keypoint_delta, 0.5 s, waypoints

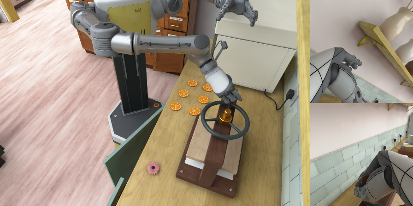R 298 599 533, 68 73 -11, 0 -16 -99, 0, tips 16 37 134, 19 50 134, 6 48 62, -11 46 60. L 293 404 769, -30 9 -95, -95 11 31, 104, tips 9 10 133, 25 -112 135, 6 -113 135, -11 -113 131. Camera 1801, -1 76 65, 100 2 0

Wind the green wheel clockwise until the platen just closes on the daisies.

R515503373495503499495502499t501511497i501491497m501500506r500500500 L507501501499501500499501499
